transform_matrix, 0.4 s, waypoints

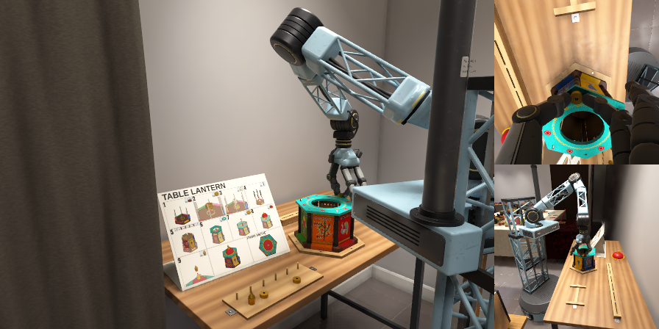R 604 3 981, 0 0 -100, -97 -24 0, 18, tips 0 -22 175, 30 95 176, 0 20 178, -30 95 177. Base. Camera -551 698 1377, 94 -26 -21, -27 -96 -2
matrix: 0.239 -0.971 0.001 0.604 -0.971 -0.238 0.003 0.003 -0.003 -0.002 -1.000 0.981; gripper: 0.018; thumb: 0.000 -0.022 0.175; index: 0.030 0.095 0.176; middle: 0.000 0.020 0.178; ring: -0.030 0.095 0.177
base: 0.000 0.000 0.000

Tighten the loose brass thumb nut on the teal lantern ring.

matrix: 0.365 -0.931 0.002 0.604 -0.931 -0.365 0.003 0.003 -0.002 -0.003 -1.000 0.981; gripper: 0.019; thumb: 0.000 -0.023 0.175; index: 0.030 0.094 0.177; middle: 0.000 0.021 0.178; ring: -0.030 0.094 0.177
